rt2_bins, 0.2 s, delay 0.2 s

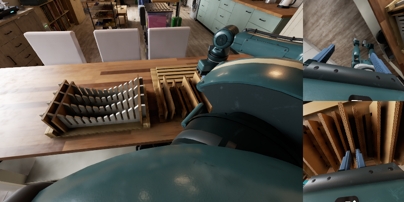R 200 -528 103, 0 0 -100, -64 -77 0, 17. L 318 243 295, 0 0 -100, 0 -100 0, 110. Base. Head -46 49. Camera 84 -56 469, 46 -47 -75, -72 -70 0

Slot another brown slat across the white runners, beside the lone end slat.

0 128 128 128 128 128 128 216 128 128 128 128 128 128 0 128 128 128 128 128
